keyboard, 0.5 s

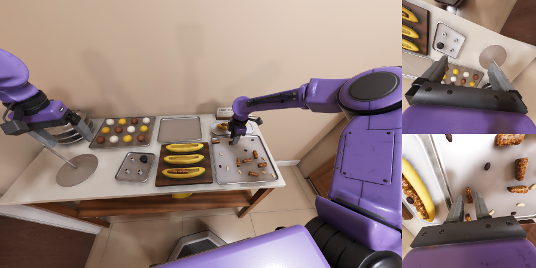R 172 544 451, 0 100 0, 10 0 -99, 28. L -407 326 270, 0 100 0, -98 0 -22, 94. Base. Camera 591, 0 74 67, 100 0 0

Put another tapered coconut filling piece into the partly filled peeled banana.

R> f15
